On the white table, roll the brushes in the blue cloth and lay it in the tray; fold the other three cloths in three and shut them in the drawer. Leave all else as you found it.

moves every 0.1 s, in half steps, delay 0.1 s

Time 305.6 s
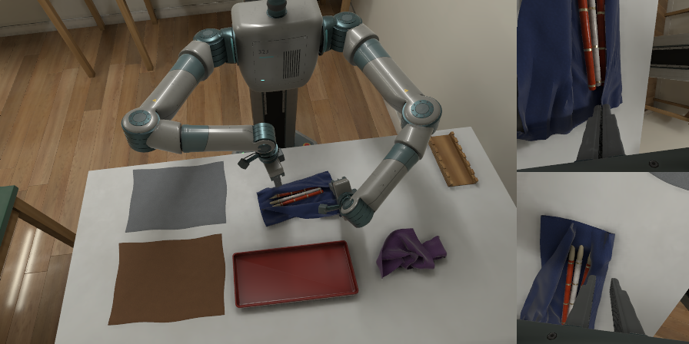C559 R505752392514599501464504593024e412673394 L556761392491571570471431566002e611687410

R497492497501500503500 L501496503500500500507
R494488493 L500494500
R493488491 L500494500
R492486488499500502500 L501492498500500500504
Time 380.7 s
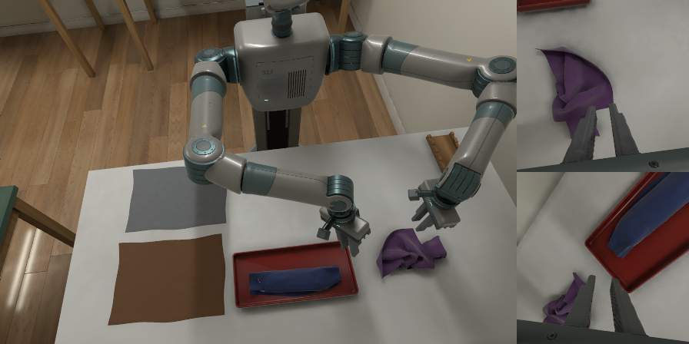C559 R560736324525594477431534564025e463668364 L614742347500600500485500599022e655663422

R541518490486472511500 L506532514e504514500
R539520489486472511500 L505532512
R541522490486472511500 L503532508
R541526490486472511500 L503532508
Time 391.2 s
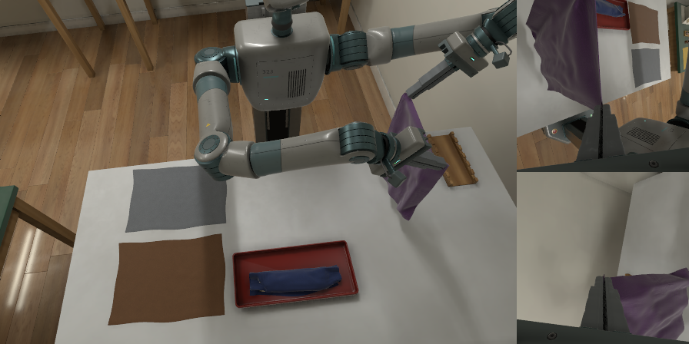C559 R604668357586550510450586494002e468666365 L597668413439579492422439491002e675663478

hold
hold
hold
R498498499500500500500 L498500504
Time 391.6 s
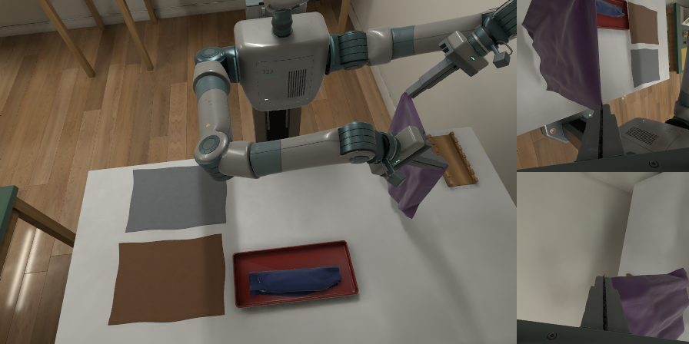C559 R604668357586550511450587494002e468666365 L597668413439579492422438490002e675663478

hold
R498500499
hold
hold
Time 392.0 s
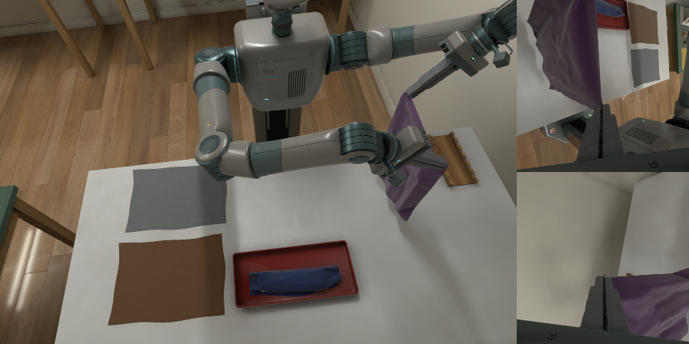C559 R604668357586550511450587494002e469666365 L597668413439579492422438490002e675663478

hold
hold
hold
hold
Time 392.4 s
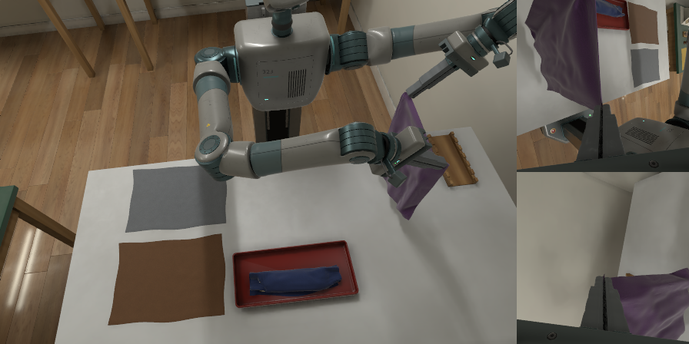C559 R604668357586550511450587494002e469666365 L597668413439579492422438490002e675663478

hold
hold
hold
hold
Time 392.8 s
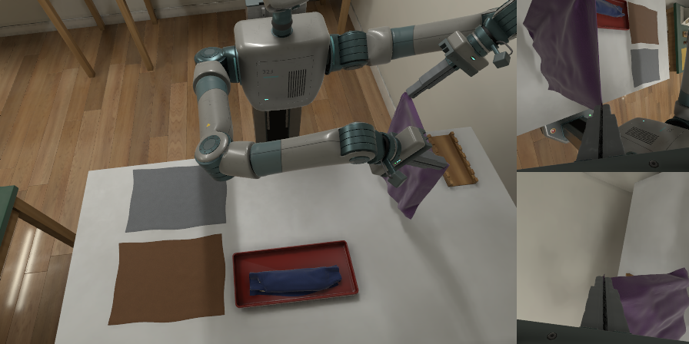C559 R604668357586550511450587494002e469666365 L597668413439579492422438490002e675663478

hold
hold
hold
hold
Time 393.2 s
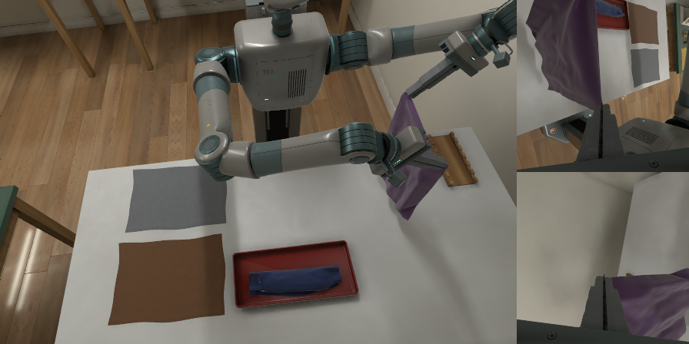C559 R604668357586550511450587494002e469666365 L597668413439579492422438490002e675663478

hold
hold
B499500500
B490500500
B475500500
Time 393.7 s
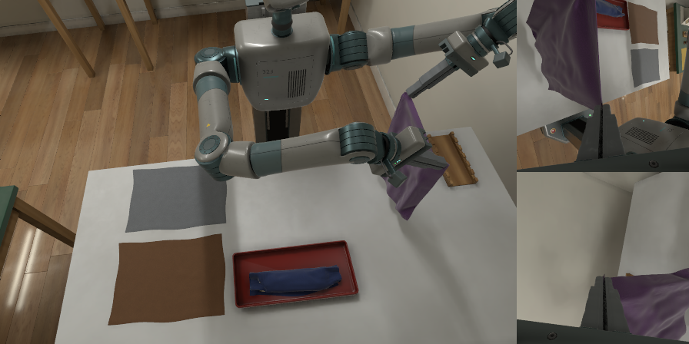C559 R604668357586550511450587494002e468666366 L597668413439579492422438490002e675663479

B462500500
R495490515 B457500500
B461500500
B474500500
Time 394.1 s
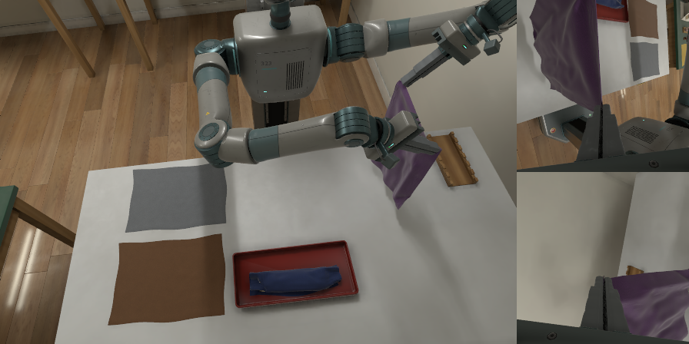C559 R602667374586550511450587493002e466665382 L595668430439579492422438491002e673663496

hold
hold
hold
hold
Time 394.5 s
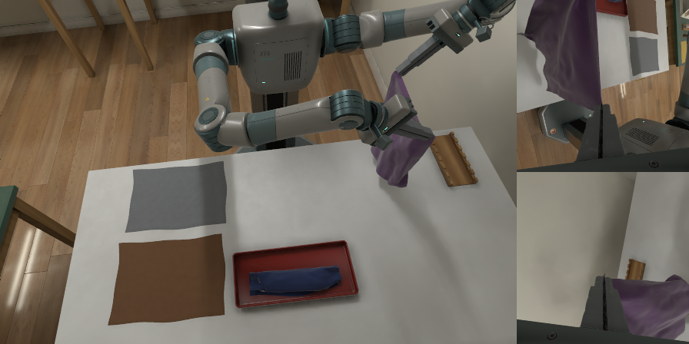C559 R602669376586550511450587494002e466666385 L595668432439579492422438490002e673663497

hold
hold
hold
hold
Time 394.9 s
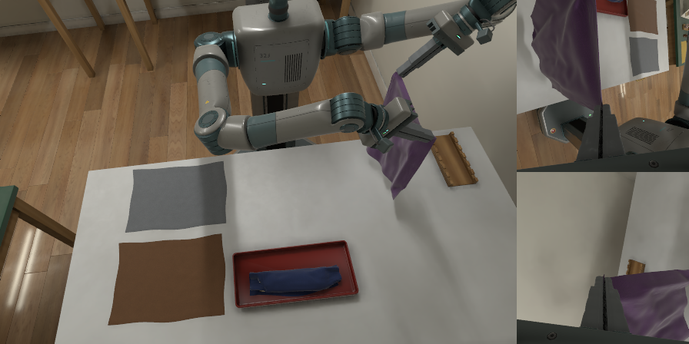C559 R602668377586550511450587493002e466666385 L595668434439579492422438491002e673663498

hold
hold
hold
hold
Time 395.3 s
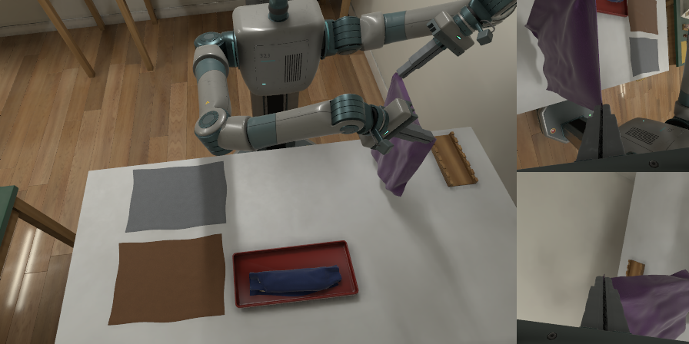C559 R602668376586550511450587494002e466666385 L595668433439579492422438490002e673663498

hold
R497498501500500500500 L497498501500500500500
hold
hold
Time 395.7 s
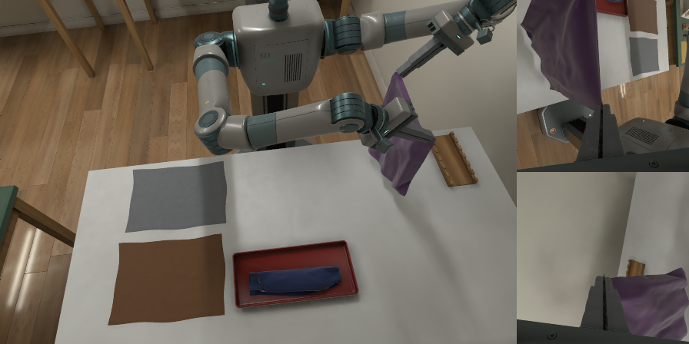C559 R602668377586550511450587494002e466666385 L595668433439579492422438490002e673663498

hold
hold
hold
hold
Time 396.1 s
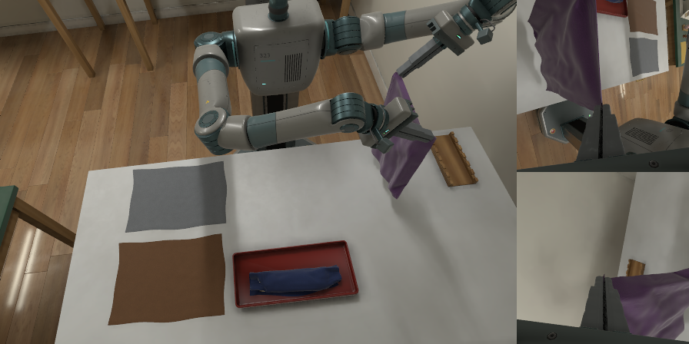C559 R602668377586550511450587494002e466666385 L595668433439578492422438490002e673663498

hold
hold
hold
hold
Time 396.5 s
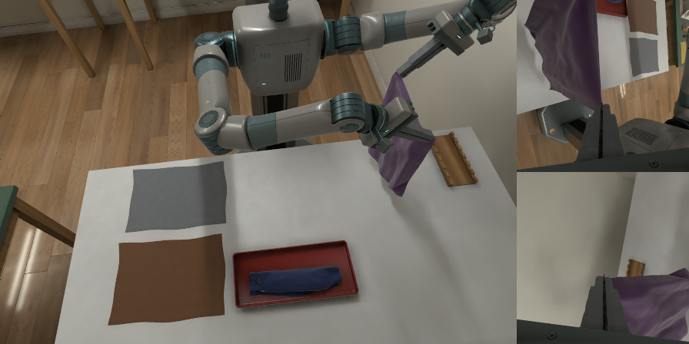C559 R602668377586550511450587494002e466666385 L595668433439578492422438490002e673663498

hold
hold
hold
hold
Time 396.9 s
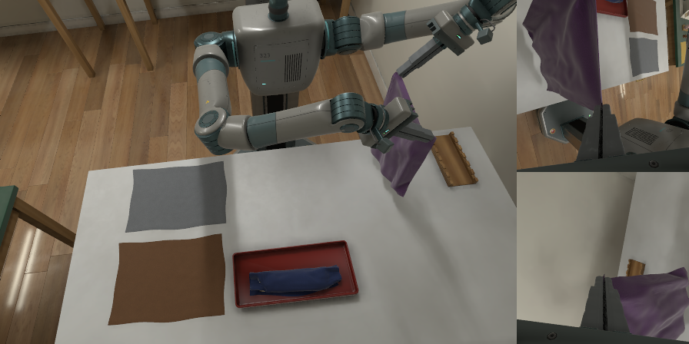C559 R602668377586550511450587494002e466666385 L595668433439578492422438490002e673663498

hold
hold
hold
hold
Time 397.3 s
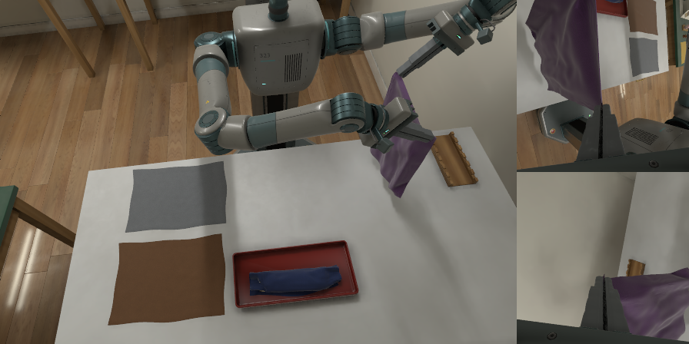C559 R602668377586550511450587494002e466666385 L595668433439578492422438490002e673663498

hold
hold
R487504500 L486504502501500498500
R474508498499500502500 L473508500500500496500
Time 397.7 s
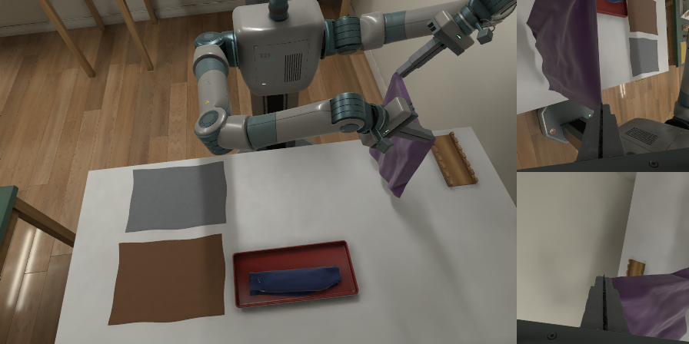C559 R602668377586550511450587494002e466666385 L595668433439578492422438490002e673663498

R460514495 L461514498502502492500
R451516491500500504500 L451516495502502492500
R445518490499502506500 L445518494503502490500
R440520490499502506500 L440520494501500489500
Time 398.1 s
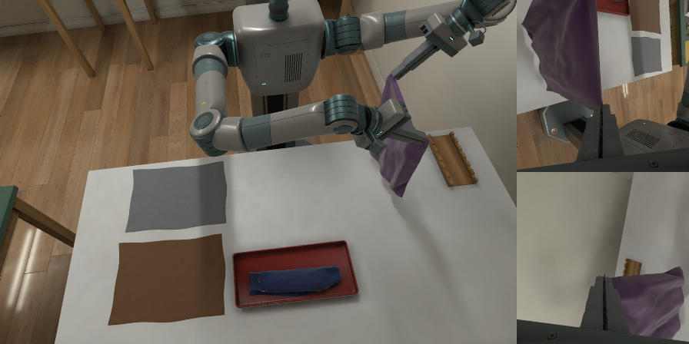C559 R596670376585551511449586493002e460667384 L589670432442581493420441490002e672659494

R437522491499502506500 L437522495501500489500
R433526491499500506500 L433524495501500489500
R430528491500500509500 L430526496502502487500e479452458
R427530490500500509500 L428528495502502487500e475448456
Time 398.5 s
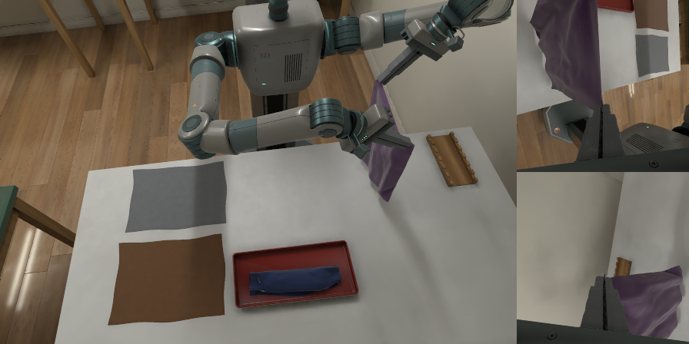C559 R587674375583554510446584493002e452669383 L580674431446584493417446489002e669653488

R427532490499500511500 L427532494502502487500e471444451
R424536491499500511500 L423536492502500487500
R420542490499502511500 L419542492502500487500
R415550490498500513500 L414548492503500486500
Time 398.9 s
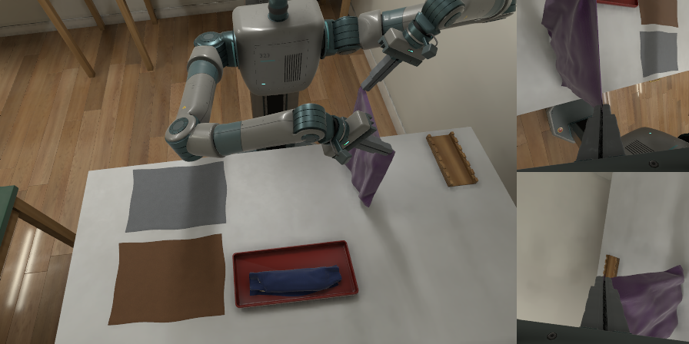C559 R576679373580559510442581493002e442671383 L569679429453588494413452489002e664644481

R410556488498500513500 L410554492501502485500
R405560488497500514500 L407558493502502483500e433430416
R403564489499500515500e428518508 L403564493502502483500e421426413
R401568488498500517500 L401566492502500483500
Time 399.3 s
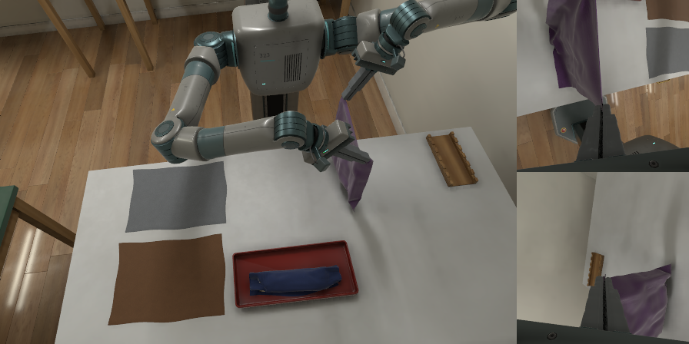C559 R562687371577564509437577492002e431674384 L555687428461592495409460489002e654633468

R401570488498500517500 L401570492502500483500
R400572489497500519500 L401572492502500483500
R401574488497500519500 L401574492501502485500
R403572489497500519500 L403572493501502485500e368446402
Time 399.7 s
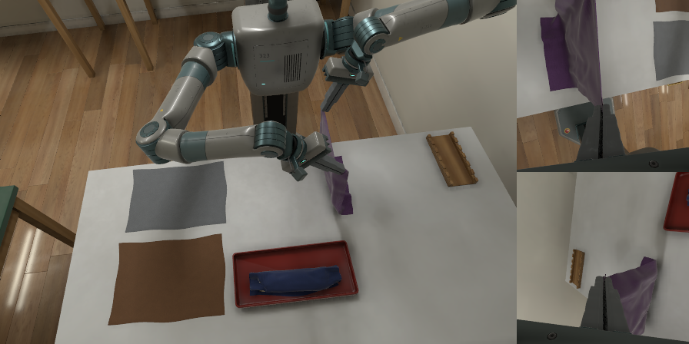C559 R547698370571570509430571491002e420677386 L540698426470595496406470488002e637622452

R406572490499500520500 L406572495501502485500e363454408
R409572490498502521500 L409570494503502486500e358462412
R413572490498502521500 L413572494503500486500e358474417
R415572490495500522500 L416572493503500486500
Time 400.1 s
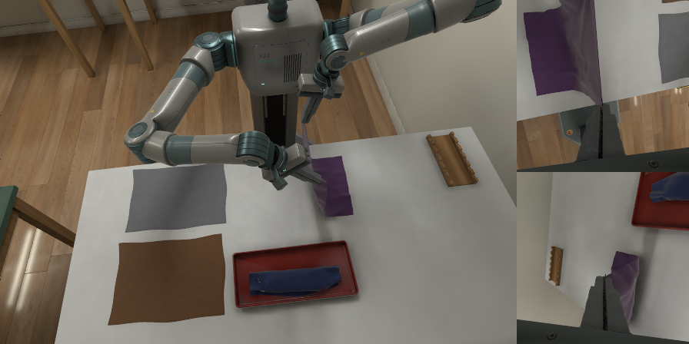C559 R532710368563577508424564491002e411680389 L525710424478598498403478488002e615614439

R416574489497500523500 L418574494501500485500
R417574491497500523500 L418576494501502485500
R418576490496500525500 L417576496501502485500
R420578490496500525500 L418578494501502485500
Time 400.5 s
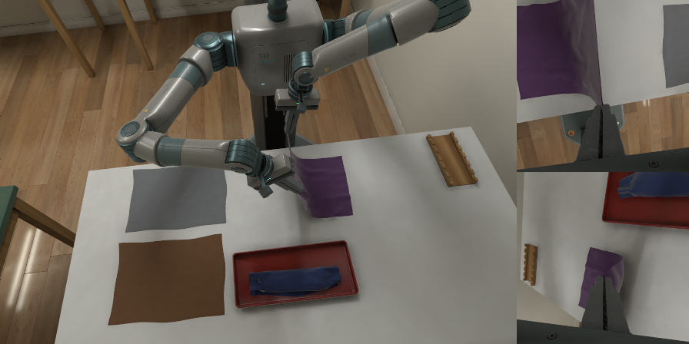C559 R519721366554584507417554490002e404682391 L512721422487599499402487488002e592614428

R421578491495500527500e479506510 L420578495501500485500
R424576491497500528500e482504509 L424576495502500487500
R428572492497500528500 L428574497501500489500
R432570492497502528500 L432572497500502491500e386542469
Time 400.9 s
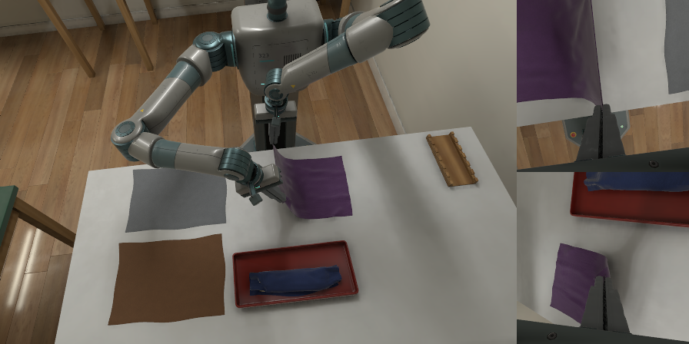C559 R506734365542591506410542489002e400683393 L499733421496600500401496487002e570618420

R437564492495502527500 L437566497501502494500e395542473
R441560492495500527500 L439562496500502496500e409542476
R443556493495500527500 L443558498
R447552493494500529500 L447554498
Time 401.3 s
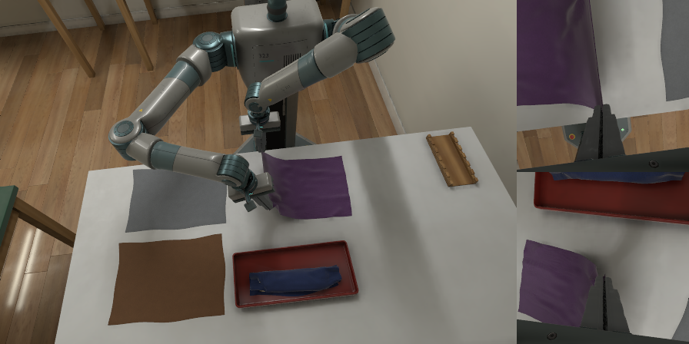C559 R496744363529596504405530488002e399684394 L489744420500600500401500488002e554624417

R450550492496500529500 L451552500
R454546494496500529500 L452548498
R456544493496500529500 L456546498e457554478
R460540495495500527500 L460542500e471564469
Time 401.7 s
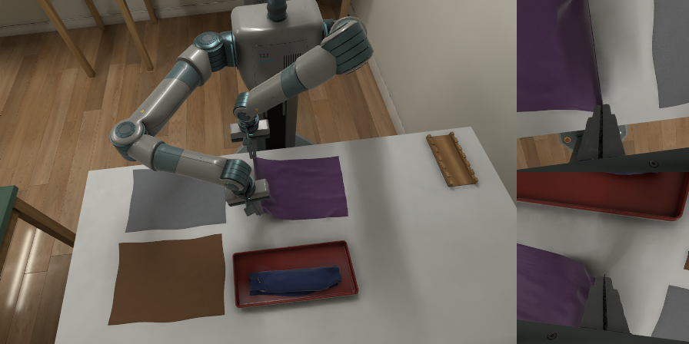C559 R488752362515599503402515488002e401684393 L481752419500600500401500488002e545630414

R466532496494500524500 L466534501e482564469
R475526496496500521500 L472528502e489556472
R483516498 Le494540481
L491510504
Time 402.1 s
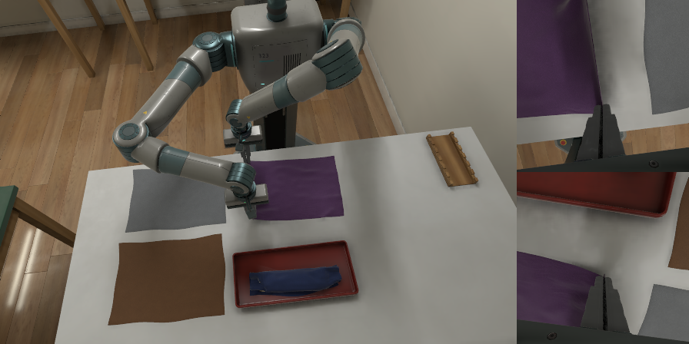C559 R483758362502600501401502487002e403684392 L476757418500600500401500488002e543638410

hold
R500498500
hold
L500500504
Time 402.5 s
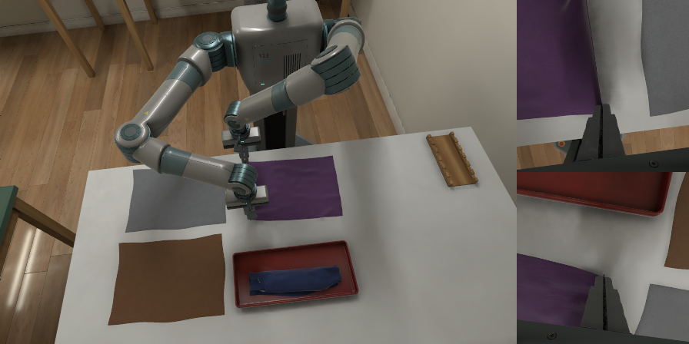C559 R482758362501600501401501487002e403684392 L475758418500600500401500488002e543639410

R504494500 L504496505
R508486502497502501500 L511488505
R514478503 L518478505
R519470503499504502500 L524470506500504500500
R523464503 L530466506
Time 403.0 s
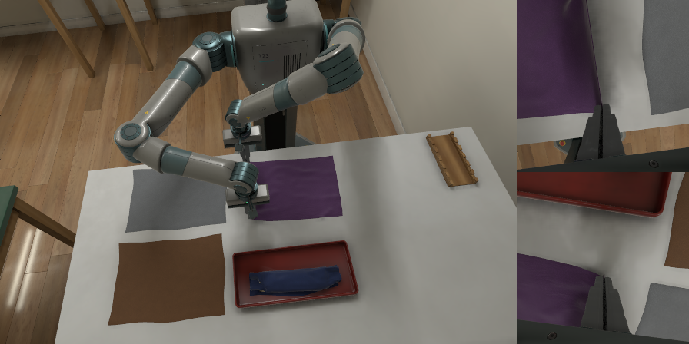C559 R484756362500600500401500488002e404683391 L477756418500600500401500488002e545637410

R526462502500504500500 L533464506501506498500
R528462503500504500500 L538464506
R528466503 L538466506502504501500
R531470505499504502500 L540472505502504501500
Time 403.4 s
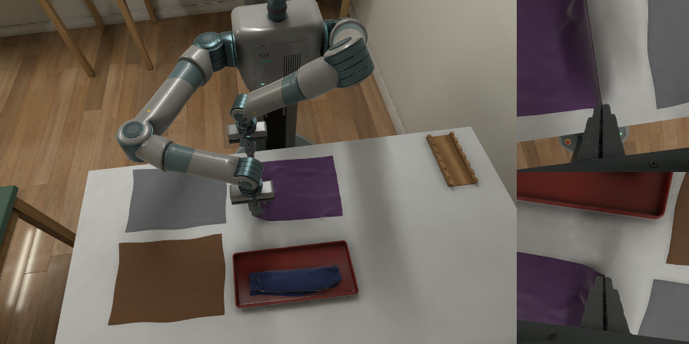C559 R487750362500600500400501490002e407680390 L483750419500600500400500491002e552634411

R536474505 L544476507
R540478505498504504500 L546480506501504503500
R543480504498504504500 L550482508500504504500e555482506
R547482504499504506500 L551482506499502506500e562482507
